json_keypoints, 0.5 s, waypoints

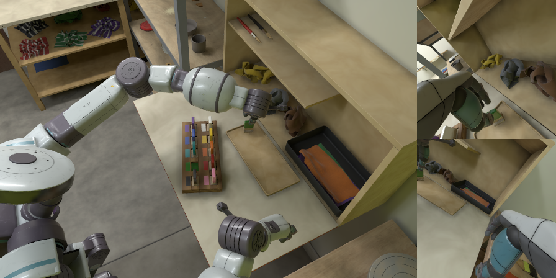R 714 -361 148, 0 0 -100, 100 0 0, 74, tips 21 10 153, 30 105 154, 5 106 155. L 942 121 92, 2 5 -100, -33 -94 -5, 23, tips 22 -36 153, 30 -80 155, 6 -80 154. Base. Camera 418 -595 1088, 26 55 -80, 90 -43 0
{"right": {"points": [714.0, -361.0, 268.0, 667.0, -360.7, 147.9, 761.4, -360.8, 148.0], "thumb": [20.8, 10.5, 153.1], "index": [29.8, 105.0, 154.5], "middle": [5.4, 105.5, 154.5]}, "left": {"points": [939.8, 115.2, 211.8, 934.9, 100.8, 90.9, 949.5, 141.6, 93.2], "thumb": [21.7, -35.8, 153.2], "index": [30.1, -79.7, 154.8], "middle": [6.2, -79.7, 154.4]}, "base": [0.0, 0.0, 0.000]}

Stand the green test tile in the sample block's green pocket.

{"right": {"points": [713.6, -360.9, 268.4, 666.5, -360.6, 148.3, 761.0, -360.8, 148.5], "thumb": [20.9, 10.1, 153.1], "index": [29.8, 105.3, 154.5], "middle": [5.5, 105.8, 154.6]}, "left": {"points": [940.9, 113.9, 181.1, 936.2, 99.4, 60.1, 950.9, 140.5, 62.5], "thumb": [21.9, -35.3, 153.0], "index": [30.1, -79.8, 154.8]}, "base": [0.0, -0.1, 0.000]}
